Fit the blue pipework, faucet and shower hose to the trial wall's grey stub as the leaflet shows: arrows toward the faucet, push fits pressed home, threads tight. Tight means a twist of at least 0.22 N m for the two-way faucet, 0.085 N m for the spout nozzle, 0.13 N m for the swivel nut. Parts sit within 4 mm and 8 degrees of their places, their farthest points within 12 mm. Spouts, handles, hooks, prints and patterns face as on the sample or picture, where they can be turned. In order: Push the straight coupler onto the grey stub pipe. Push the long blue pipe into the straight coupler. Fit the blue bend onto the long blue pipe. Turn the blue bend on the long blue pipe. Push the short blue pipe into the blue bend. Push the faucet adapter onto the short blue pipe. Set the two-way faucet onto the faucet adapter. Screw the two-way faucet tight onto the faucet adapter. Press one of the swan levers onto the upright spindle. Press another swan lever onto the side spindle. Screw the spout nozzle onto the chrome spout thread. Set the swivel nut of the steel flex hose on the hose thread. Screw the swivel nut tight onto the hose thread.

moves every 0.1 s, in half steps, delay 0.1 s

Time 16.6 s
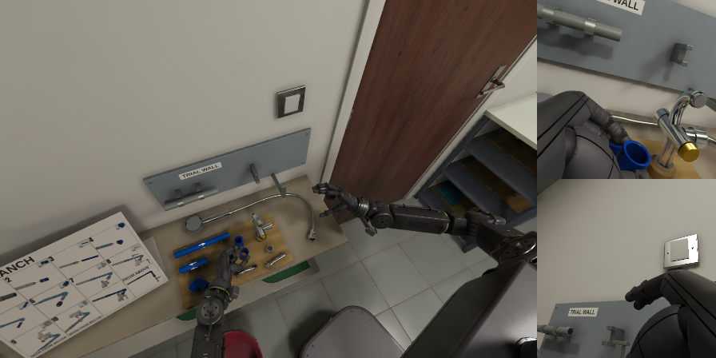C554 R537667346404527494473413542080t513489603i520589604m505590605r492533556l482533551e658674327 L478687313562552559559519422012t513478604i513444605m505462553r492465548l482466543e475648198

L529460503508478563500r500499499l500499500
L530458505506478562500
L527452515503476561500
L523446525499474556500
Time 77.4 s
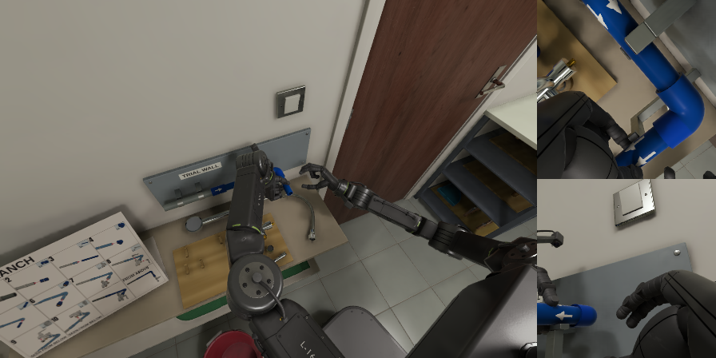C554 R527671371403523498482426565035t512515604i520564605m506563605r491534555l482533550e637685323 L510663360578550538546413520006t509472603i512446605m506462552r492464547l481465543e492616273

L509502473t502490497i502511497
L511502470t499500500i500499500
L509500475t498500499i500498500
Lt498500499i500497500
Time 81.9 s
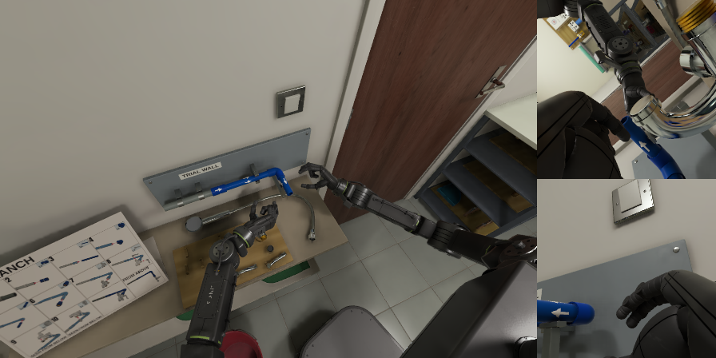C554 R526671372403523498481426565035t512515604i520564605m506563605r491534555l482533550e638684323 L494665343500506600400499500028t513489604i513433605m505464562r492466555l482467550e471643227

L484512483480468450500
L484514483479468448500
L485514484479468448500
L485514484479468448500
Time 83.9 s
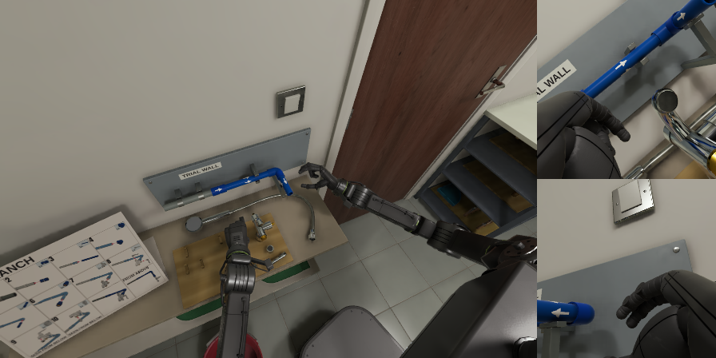C554 R526671372403523498481426565035t512515604i520564605m506563605r491534555l482533550e638685323 L477681329499587550524549416028t513489604i513433605m505464562r492466555l482467550e482666213

L477516486479468448500
L477518486477468449500
L477516486479470452500
L480514487480474456500
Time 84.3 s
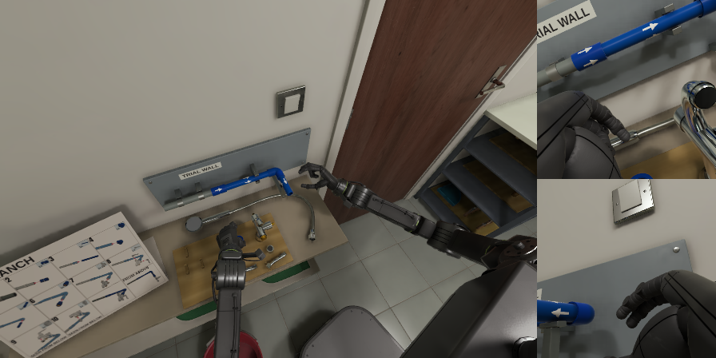C554 R526671372403523498481426565035t512515604i520564605m506563605r491534555l482533550e638685323 L473684326519590540552525419028t513489604i513433605m505464562r492466555l482467550e482666215

L485512489484478465500
L490508491490484474500
L495504493494490485500
hold
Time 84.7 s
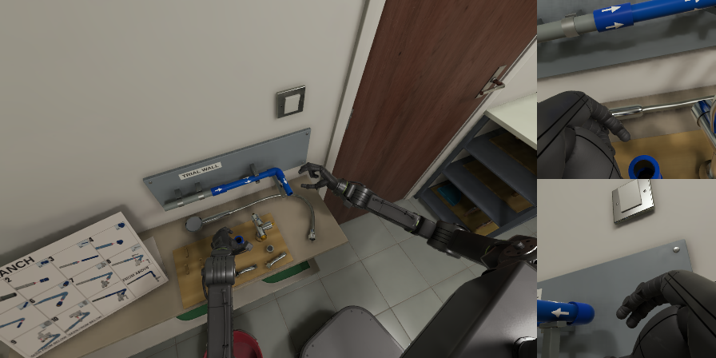C554 R526671372403523498481426565035t512515604i520564605m506563605r491534555l482533550e638685323 L470687324535587535567503426028t513489604i513433605m505464562r492466555l482467550e482665218

hold
hold
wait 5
L504504500
L505510502
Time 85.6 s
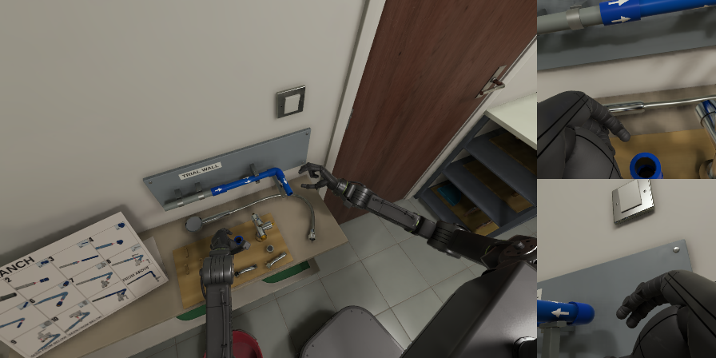C554 R526671372403523498481426565035t512515604i520564605m506563605r491534555l482533550e638685323 L470687324537586534568500427028t513489604i513433605m505464562r492466555l482467550e482665218

L507518506
L507526508
L509530507
L509528505t500496500i500503500
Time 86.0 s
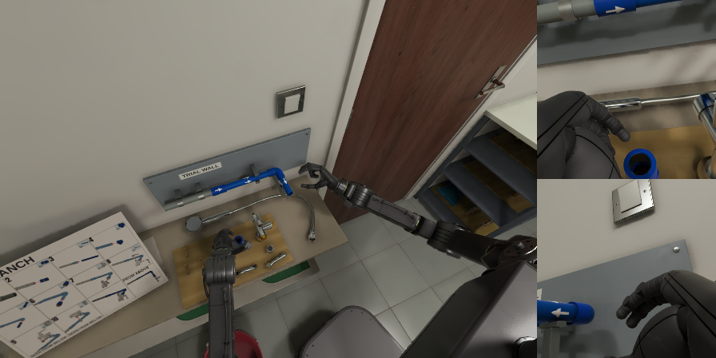C554 R526671372403523498481426565035t512515604i520564605m506563605r491534555l482533550e638685323 L471691325537586534568500427028t513489604i513433605m505464562r492466555l482467550e483667219

L507522501t500494500i500505500
L504514500
Lt500496500i500504500
L502502499t500496500i500504500
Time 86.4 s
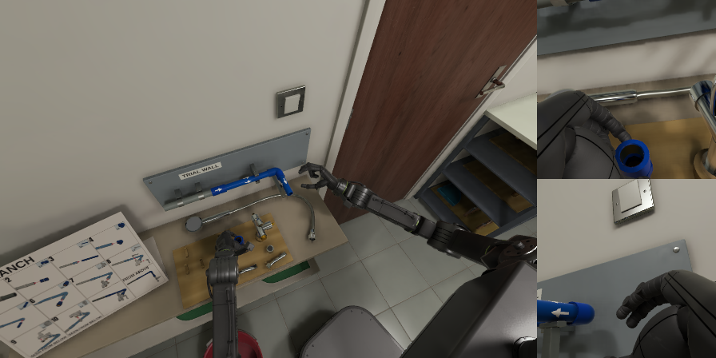C554 R526671372403523498481426565035t512515604i520564605m506563605r491534555l482533550e638685323 L472695325537586534568500427021t513484604i513437605m505464562r492466555l482467550e484668219

L502500499498500501500i500504500
Lt500496500i500504500
Lt500501500i499500500
Lt500493499i500507499m500500499r500500499l500500499
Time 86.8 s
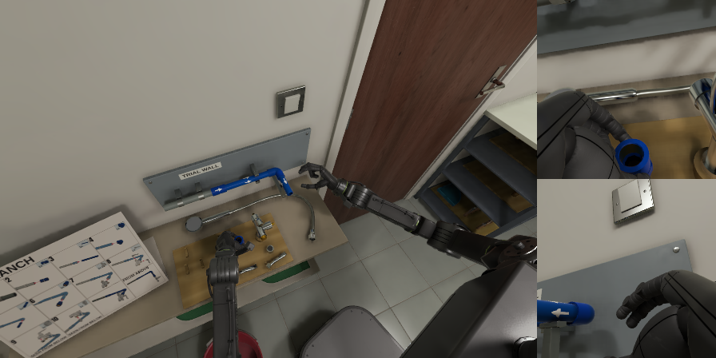C554 R526671372403523498481426565035t512515604i520564605m506563605r491534555l482533550e638685323 L472695325537587534568500427017t513481605i513440605m505464562r492466555l482467550e484669219

Lt501486496i502514496m500500497r500500497l501500498
Lt502481495i503518495
Lm500500497l501500498
Lt501481495i502518495m500500497r500500498l500500498
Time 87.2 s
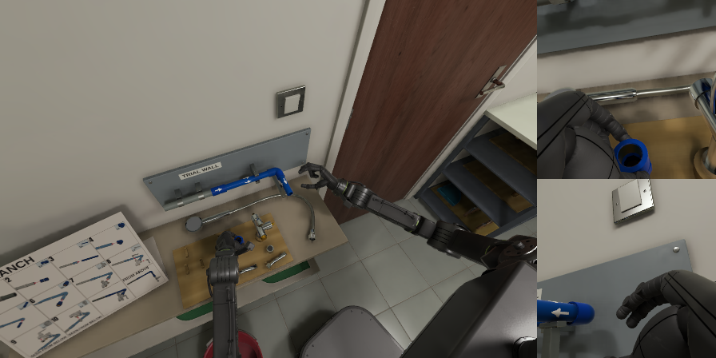C554 R526671372403523498481426565035t512515604i520564605m506563605r491534555l482533550e638685323 L472695325537587534568500427014t513479604i514442605m505464560r492466553l483467548e484669219

L502494499t501484496i501515496r500500498
L502490499t501490498i500510498m500500497r500500498l500500498
L505482496503502503500t501493498i500508498r500500498
L512476491507502506500m500500497r500500498l501499498
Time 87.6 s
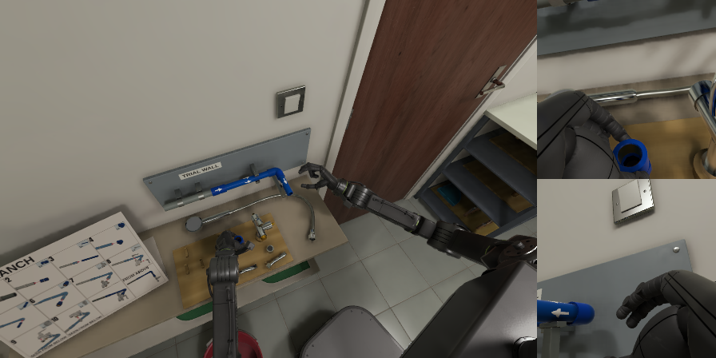C554 R526671372403523498481426565035t512515604i520564605m506563605r491534555l482533550e638685323 L472694326536587534568500427014t512479604i513441605m505464556r492466551l482467546e484668220

L529468482513506512500r500500498
L547460472520510518500m500499498l500499498
L566458461528514527500
L580456453535516533500t501489498i502510498m500499499r499499499
